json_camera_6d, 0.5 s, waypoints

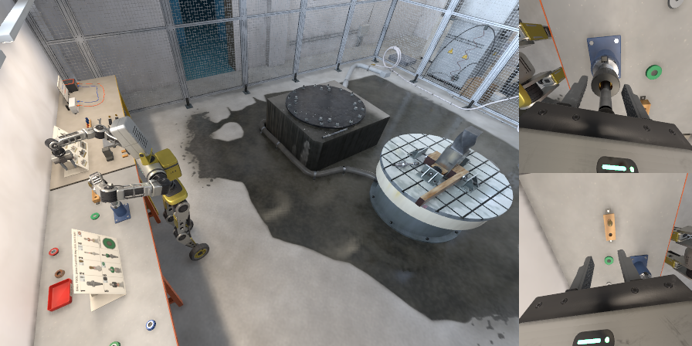R -1335 -43 1691, -1 69 73, 83 -40 39, 44. L -1053 172 1692, -1 69 73, -99 11 -12, 62. Base. Camera 1570, 1 -68 -73
{"right": {"position": [-1.335, -0.043, 1.691], "rotation": [-0.553, -0.610, 0.568, 0.833, -0.396, 0.387], "gripper": 0.044}, "left": {"position": [-1.053, 0.172, 1.692], "rotation": [0.165, 0.718, -0.676, -0.986, 0.113, -0.120], "gripper": 0.062}, "base": [0.000, 0.000, 0.000]}

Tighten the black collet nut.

{"right": {"position": [-1.335, -0.043, 1.691], "rotation": [-0.553, -0.610, 0.568, 0.833, -0.396, 0.386], "gripper": 0.044}, "left": {"position": [-1.053, 0.172, 1.692], "rotation": [0.195, 0.718, -0.668, -0.981, 0.135, -0.142], "gripper": 0.039}, "base": [0.000, 0.000, 0.000]}
